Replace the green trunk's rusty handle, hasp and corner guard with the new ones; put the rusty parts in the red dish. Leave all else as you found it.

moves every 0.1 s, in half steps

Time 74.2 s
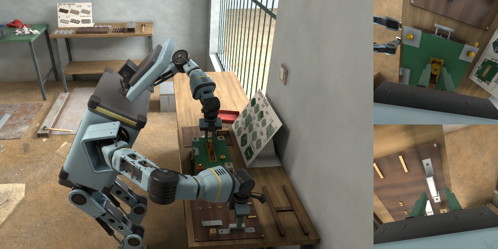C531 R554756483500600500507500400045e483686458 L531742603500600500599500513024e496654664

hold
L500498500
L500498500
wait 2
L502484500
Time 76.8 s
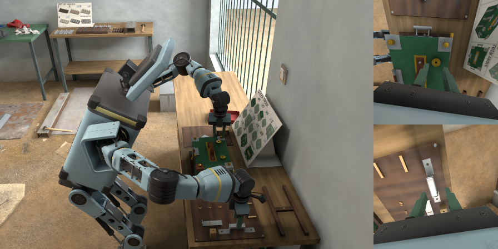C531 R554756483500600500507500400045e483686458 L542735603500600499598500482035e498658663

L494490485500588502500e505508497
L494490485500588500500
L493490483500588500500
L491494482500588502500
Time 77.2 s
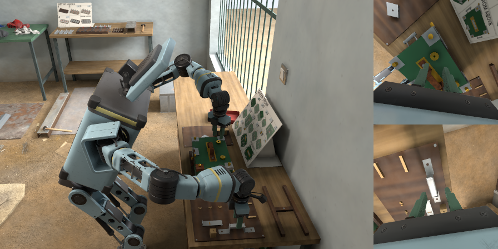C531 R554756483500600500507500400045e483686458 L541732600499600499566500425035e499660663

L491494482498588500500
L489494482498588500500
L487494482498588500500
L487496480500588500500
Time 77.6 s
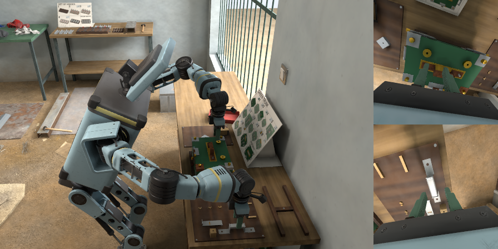C531 R554756483500600500507500400045e483686458 L538731596498600498506498400035e501664663

L487498480500588500500e506510491
L487498482500588500500e503506492
L486500484498588500500e505510495
L487502482498588498500e505512497
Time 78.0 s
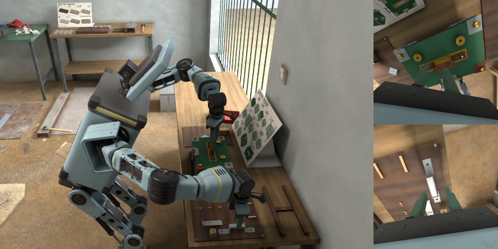C531 R554756483500600500507500400045e483686458 L535731592498600499442498418035e502666661

L489504482500588498500e505512493
L488506484500586498500
L488508484500582498500
L490508488502568500500
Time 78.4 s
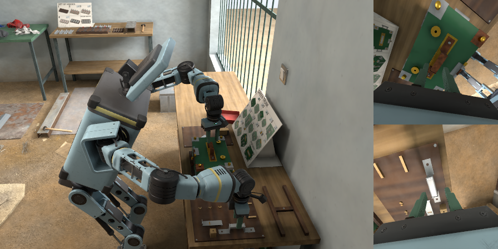C531 R554756483500600500507500400045e483686458 L533732589500600499405499470035e503669660

L493506491502550500500
L497504495500526500500
hold
hold
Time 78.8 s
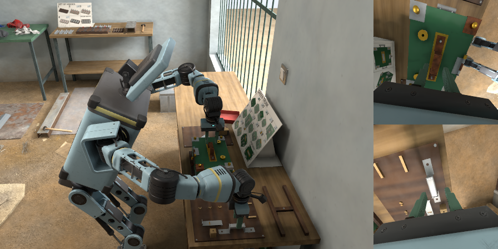C531 R554756483500600500507500400045e483686458 L532733587499600500400499493035e503670659

hold
hold
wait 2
L500516500500500498500
L500530500
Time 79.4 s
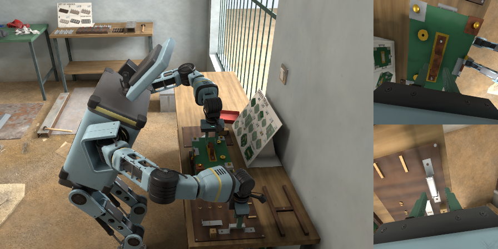C531 R554756483500600500507500400045e483686458 L532735588500600500400500492035e504671659

L500534502
L500526500
L500514500
L500504500
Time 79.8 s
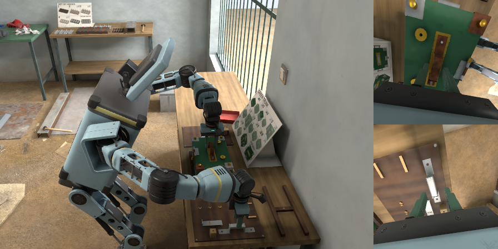C531 R554756483500600500507500400045e483686458 L532739588500600500400500492035e504674659

hold
L500500500500500500466
hold
hold
hold
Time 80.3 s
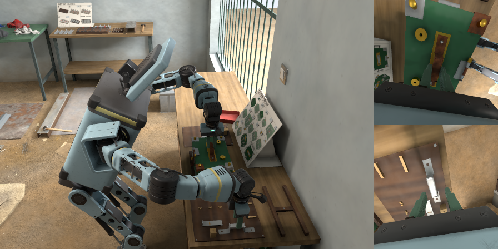C531 R554756483500600500507500400045e483686458 L532739588500600500400500492019e504674659

hold
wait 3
L500488500
L500472500
L502456502500498500500
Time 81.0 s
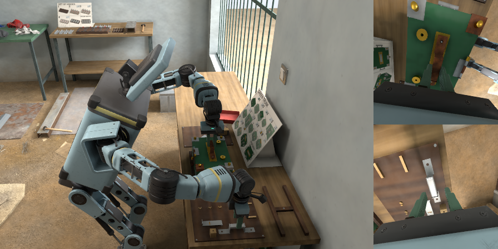C531 R554756483500600500507500400045e483686458 L532735588500600500400500492019e504672659

L502450511500496500500e490472511
L507462544500488500500e484472536
L514480579500478500500
L518490600500470500500
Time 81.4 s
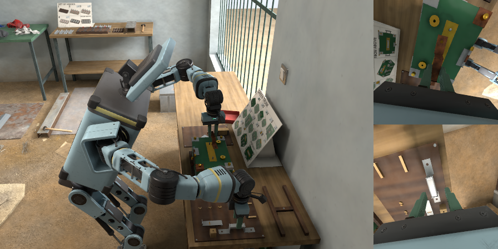C531 R554756483500600500507500400045e483686458 L534729599501600500402501480019e501667667

L518496606500468500500
L520500604500470500500
L520502604500470500500
L520504604500468500500
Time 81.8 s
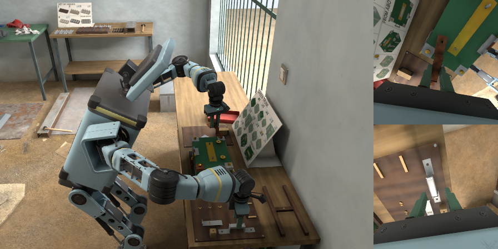C531 R554756483500600500507500400045e483686458 L539729622501600499409500458019e495669683

L520508604498468500500e464506561
L520512604498468502500e463508557
L520514604500468502500e468512548
L520520602500468502500
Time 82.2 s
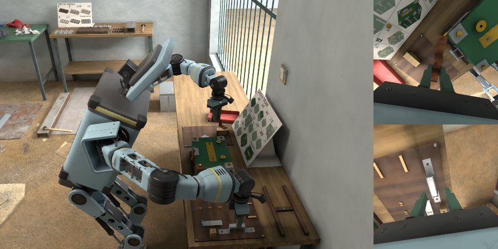C531 R554756483500600500507500400045e483686458 L543731645500600498422499437019e487671696

L520520600500470500500
L518526602500470500500
L518526602500470500500
L518530602500468500500
